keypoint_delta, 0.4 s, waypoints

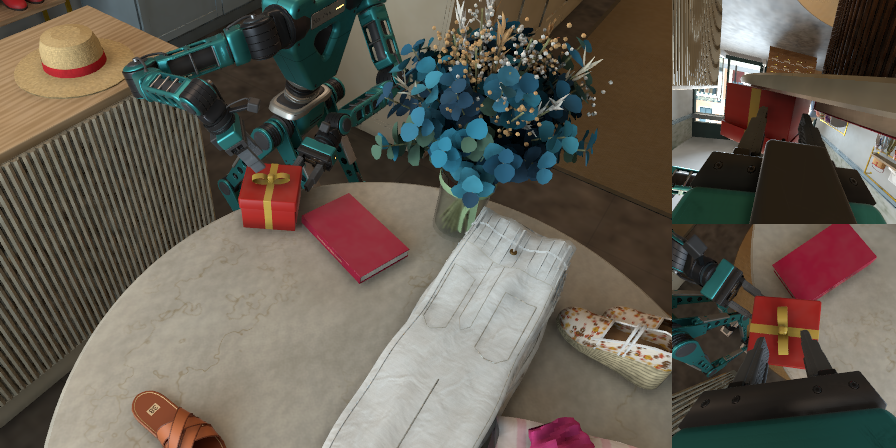R -152 840 1016, 52 85 9, 21 -2 -98, 46. L -57 982 1099, -48 31 -82, 86 0 -50, 46. Camera 1800, 3 72 69, 100 -4 0

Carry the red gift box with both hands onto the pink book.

R453464435460510516493508528 L500500500
